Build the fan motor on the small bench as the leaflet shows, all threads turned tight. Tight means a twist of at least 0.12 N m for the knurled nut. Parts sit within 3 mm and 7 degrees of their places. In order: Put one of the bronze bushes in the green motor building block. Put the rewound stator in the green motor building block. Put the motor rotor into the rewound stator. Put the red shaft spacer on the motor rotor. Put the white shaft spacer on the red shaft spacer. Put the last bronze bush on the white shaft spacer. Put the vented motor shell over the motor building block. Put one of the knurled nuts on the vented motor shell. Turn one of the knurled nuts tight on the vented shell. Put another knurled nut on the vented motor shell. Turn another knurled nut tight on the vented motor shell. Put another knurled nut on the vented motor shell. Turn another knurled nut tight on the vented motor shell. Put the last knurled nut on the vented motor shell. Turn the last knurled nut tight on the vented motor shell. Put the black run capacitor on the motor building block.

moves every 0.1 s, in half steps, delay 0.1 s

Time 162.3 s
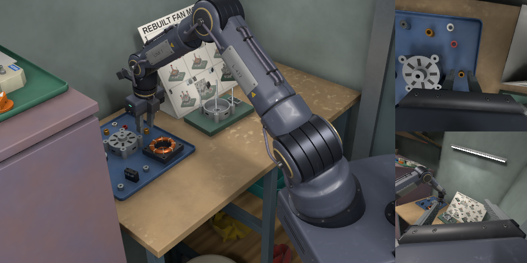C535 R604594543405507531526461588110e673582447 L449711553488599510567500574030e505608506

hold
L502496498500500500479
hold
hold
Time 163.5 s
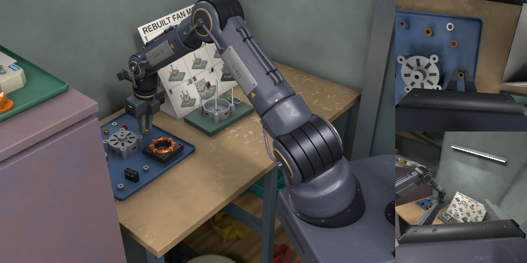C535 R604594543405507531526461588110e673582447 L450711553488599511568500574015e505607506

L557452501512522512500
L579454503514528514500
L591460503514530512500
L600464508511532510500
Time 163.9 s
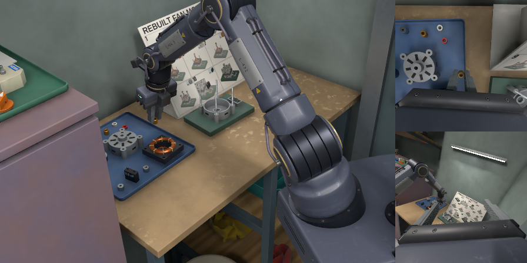C535 R604594543405507531526461588110e673582447 L459702554482596520577501564015e512596498

L599464516505532507500
L597462526500534502500
L594460533496534499500
L590458543490534496500
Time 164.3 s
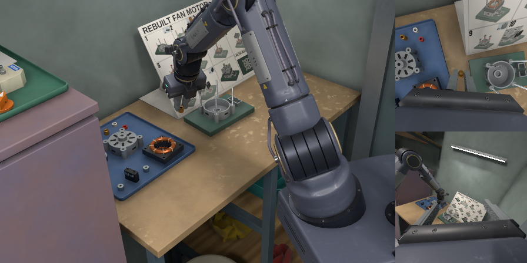C535 R604594543405507531526461588110e673582447 L479695557483594529590502544015e520587491

L583460548485532493500
L574468546481528491500
L564482543483524493500
L548504530487520494500
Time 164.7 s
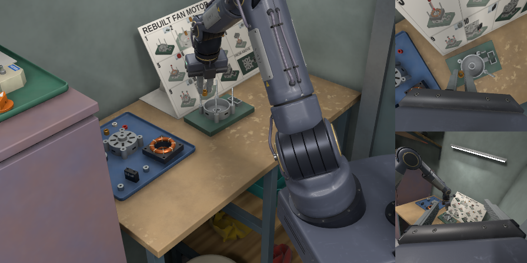C535 R604594543405507531526461588110e673582447 L496687567493597523597502523015e525586493

L528528517490514496500
L510546504
L504554501
L500550498e500520524
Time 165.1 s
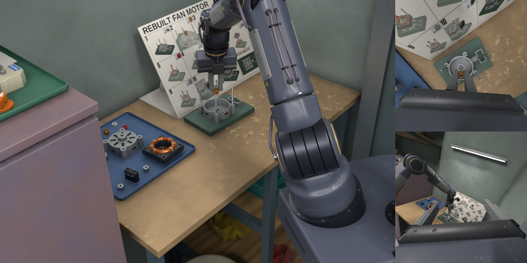C535 R604594543405507531526461588110e673582447 L503692571497599516599501512015e526591500

L498540498e501518520
L500522498e500510512
L500508498e499504506
Le500500502
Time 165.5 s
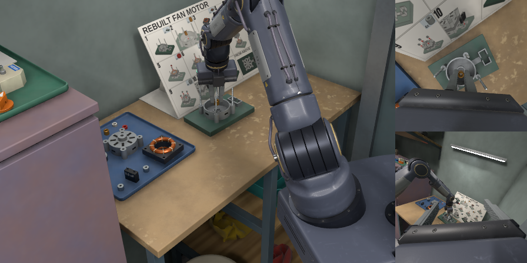C535 R604594543405507531526461588110e673582447 L503701571497599516599501513015e526594504

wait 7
L500500498
L500502498
L498504498
L498506500
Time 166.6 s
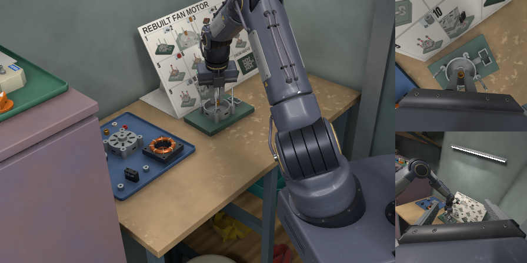C535 R604594543405507531526461588110e673582447 L503701571497599516599501513015e525594504

L500506500
L500508498
L500510498
L500510498
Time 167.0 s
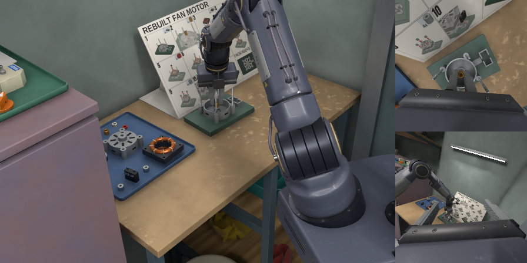C535 R604594543405507531526461588110e673582447 L503702572497599516599501513015e525595505

L500510498
L500510498
L500510498
L500510498
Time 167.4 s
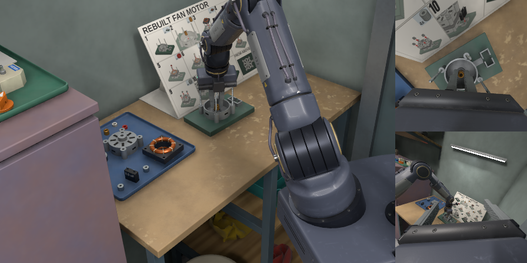C535 R604594543405507531526461588110e673582447 L503705572497599516599501513015e525596506

L500510498
L500510498
hold
L500504498
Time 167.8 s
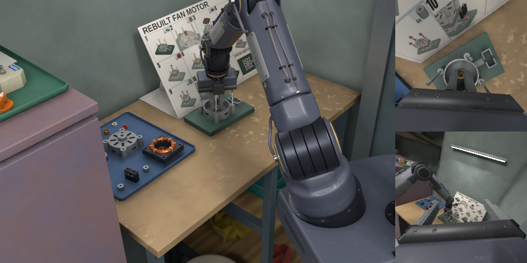C535 R604594543405507531526461588110e673582447 L503707572497599516599501513015e525597507

hold
hold
L500502498
L500500498500500500510
L500500498500500500509
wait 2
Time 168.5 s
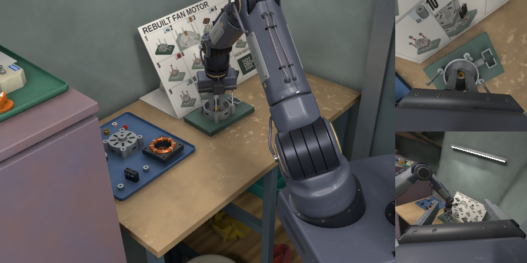C535 R604594543405507531526461588110e673582447 L503707572498599516599500513024e524597507

L500494498
L500476498
L500456498
L500434498
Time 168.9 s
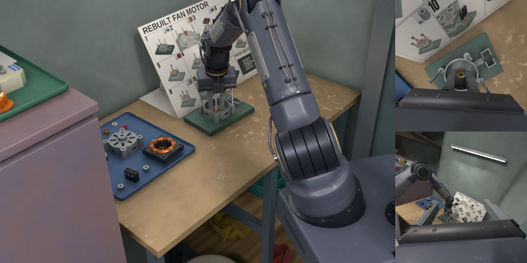C535 R604594543405507531526461588110e673582447 L503704572498599516599500513024e525596506

L498422498
L495424491502496500500
L487436480506488501540
L471456457510478502540
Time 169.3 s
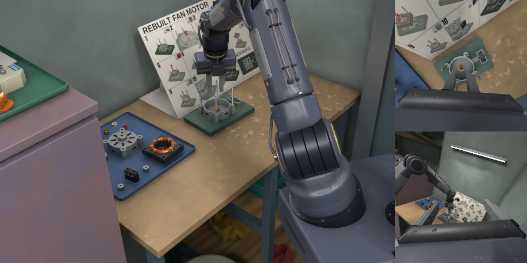C535 R604594543405507531526461588110e673582447 L502690571497598517599501515024e526590500

L452472431515472505540
L443488416517466505540
L439498411515464507540
L436508409513462506540
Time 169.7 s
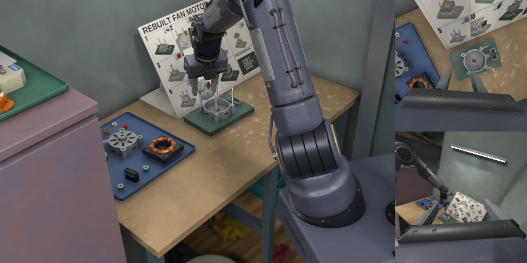C535 R604594542405507531526461588110e673582447 L493685557490596526594500535054e525582486

L436516407513464506540
L438528407511464506527
L440542409507462505500
L445552416505462505500
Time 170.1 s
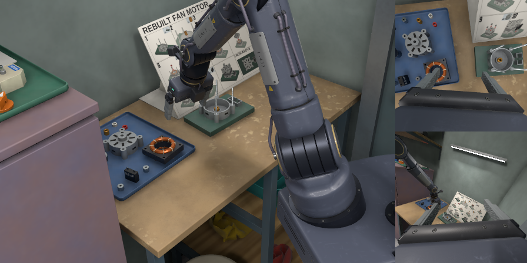C535 R604594542405507531526461588110e673582447 L479689538478593530581500558102e523579476

L451556425504464503500
L461548439502472502500
L474532459500482502500
L487514478500490502500
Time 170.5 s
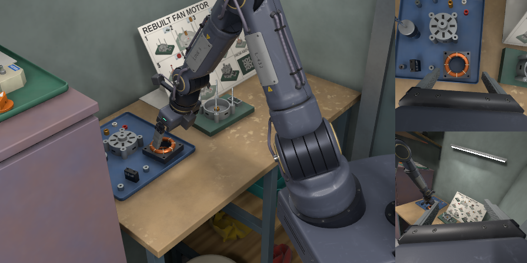C535 R604594543405507531526461588110e673582447 L470700525470592526566500575102e520581478

hold
hold
L502500500
L498500502
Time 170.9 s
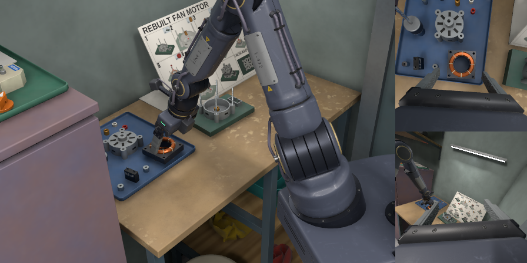C535 R604594543405507531526461588110e673582447 L469701523469592525564500577102e519582480

L484506510500498500500
L471514518502494500500
L470530520502494500500
L478544513500494500500
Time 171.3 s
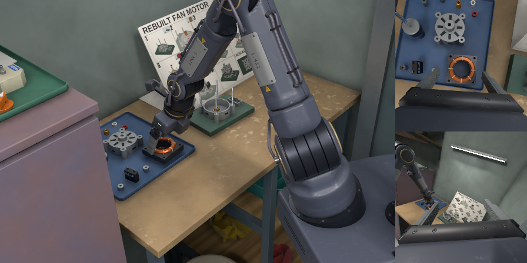C535 R604594543405507531526461588110e673582447 L465703525468591525562500579102e517583482

L489542504
L496532501
L502516500
L502506498502500500500
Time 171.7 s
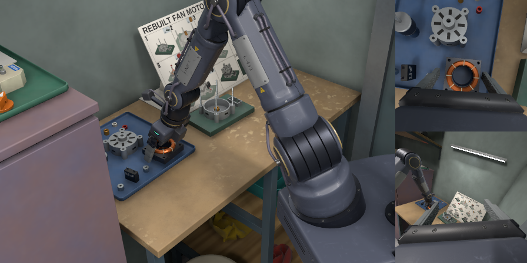C535 R604594543405507531526461588110e673582447 L463712527468592524560500580102e512589489

hold
L500498498500500500471
hold
hold
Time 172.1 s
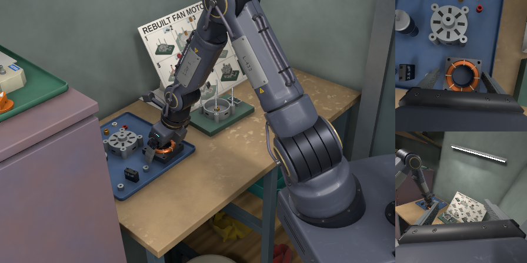C535 R604594543405507531526461588110e673582447 L463712527468591524560500580102e512590489

hold
hold
hold
hold
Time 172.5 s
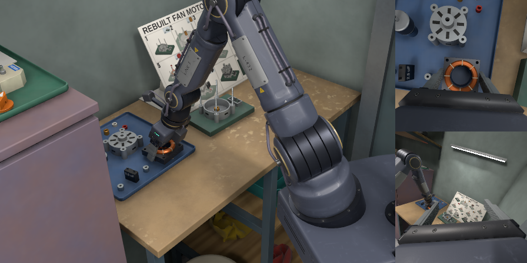C535 R604594543405507531526461588110e673582447 L463712527468591524560500580082e512590489

hold
L502478498
L506456503500502500500
L520428524502506500500
L538410539502508500500
L552406557502508502500
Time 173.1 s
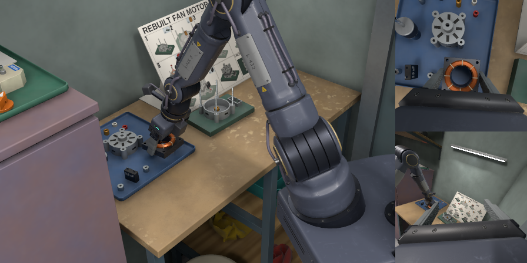C535 R603594543405507531526461588110e673582447 L465705528469592525561500579082e516586486

L556414564502508502500
L561430571502508502500e566486505
L569438576502508500500
L572452579500508500500
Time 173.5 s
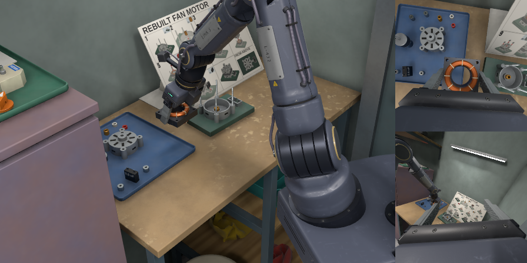C535 R604594543405507531526461588110e673582447 L476688541470591527566500575082e530580483

L572460581500508500500
L576468583502510500500
L576474583502510500500
L567486574502508500500
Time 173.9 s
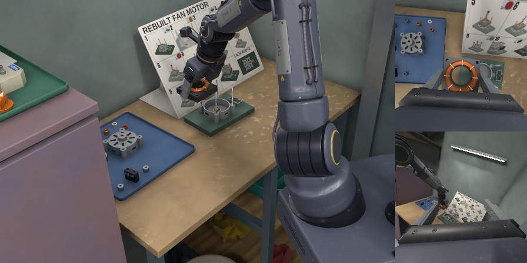C535 R604594543405507531526461588110e673582447 L491681558471592528570500571082e541580488

L557500562502506500500
L535516536500504500500
L516524515
L502516500
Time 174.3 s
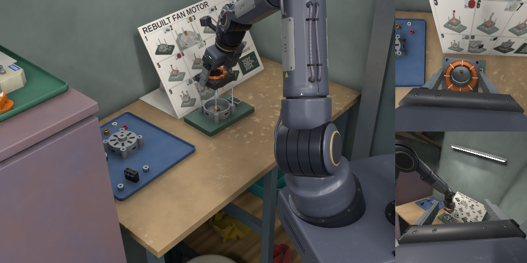C535 R604594543405507531526461588110e673582447 L502681571473591530573500568082e547584495

L500504498502500500500
hold
hold
hold
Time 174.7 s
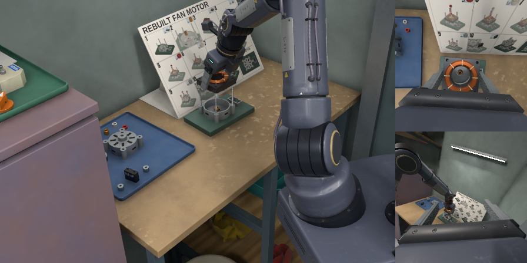C535 R604594543405507531526461588110e673582447 L503684572473591530574500568082e547585497

hold
L499494496
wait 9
L500498498
L500502500
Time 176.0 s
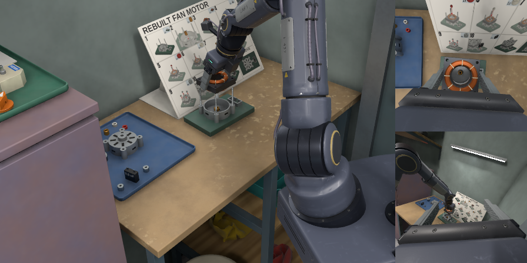C535 R604594543405507531526461588110e673582447 L502684572473591530574500568082e547585497

L500506500
L500506498
L503506496
L503506496
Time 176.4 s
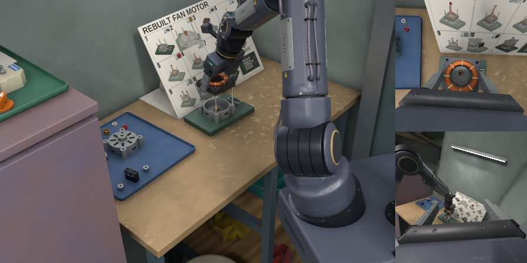C535 R604594543405507531526461588110e673582447 L502687572473591530574500568082e547586498

L500506498
L500506498
L500506498
L501506496
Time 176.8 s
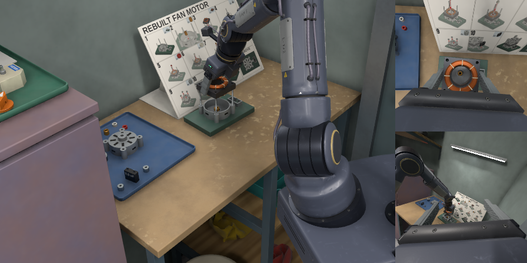C535 R604594543405507531526461588110e673582447 L502689572473591530574500568082e547587499

L501506496
L500506498
L500506498
L500506498
